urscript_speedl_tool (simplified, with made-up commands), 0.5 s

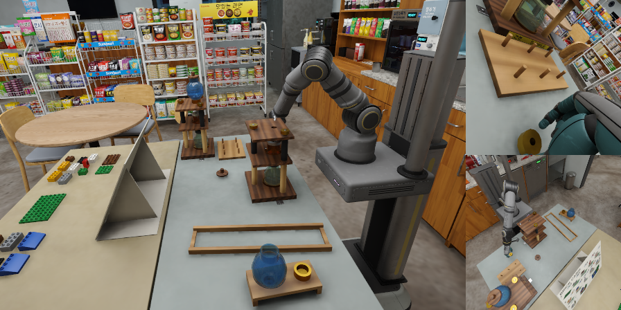R 98 588 1176, 0 100 0, -56 0 83, 24, tips 13 14 104, 13 65 105, 5 36 62. Base. Camera 615, -2 46 89, 100 5 0

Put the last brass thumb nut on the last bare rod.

speedl(in_tool([0.000, -0.001, 0.008, 0.00, 0.00, 0.00]), a=5)
rq_move(171)
set_thumb([0.000, -0.007, 0.001])
set_index([0.000, 0.006, 0.000])
set_middle([0.000, 0.000, 0.000])
set_base([0.000, 0.000, 0.000])
